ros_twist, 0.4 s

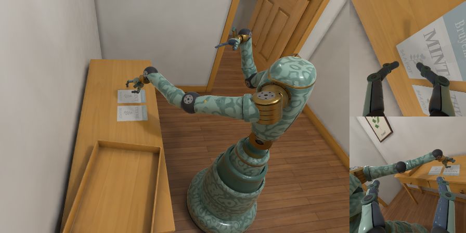R 344 -107 286, 11 99 -7, 92 -13 -36, 83, tips 0 -50 96, 0 49 97. L 649 207 48, 61 14 -78, -76 -17 -63, 26, tips 0 18 96, 0 -18 97. Camera 34 823 779, 33 -61 -72, -80 -58 12

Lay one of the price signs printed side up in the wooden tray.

right_twist: {linear: {x: 0.001, y: -0.001, z: 0.000}, angular: {x: 0.00, y: 0.00, z: 0.00}}
right_gripper: {position: 0.083}
right_thumb: {thumb_x: 0.000, thumb_y: 0.000, thumb_z: 0.000}
right_index: {index_x: 0.000, index_y: 0.000, index_z: 0.000}
left_twist: {linear: {x: -0.004, y: -0.003, z: 0.001}, angular: {x: 0.02, y: -0.07, z: -0.04}}
left_gripper: {position: 0.026}
left_thumb: {thumb_x: 0.000, thumb_y: 0.000, thumb_z: 0.000}
left_index: {index_x: 0.000, index_y: 0.000, index_z: 0.000}
